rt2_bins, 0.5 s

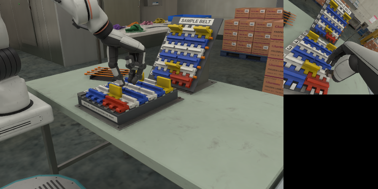R 366 -367 129, 3 -2 -100, 99 -13 3, 21, tips 21 44 176, 34 86 178, 9 87 178, -14 58 84, -31 57 78. Base. Camera -164 -1003 402, 64 68 -37, 72 -69 -3

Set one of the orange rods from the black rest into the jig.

0 147 171 140 128 130 60 215 128 128 128 128 128 128 128 128 128 128 127 133 130 126 133 128 128 128
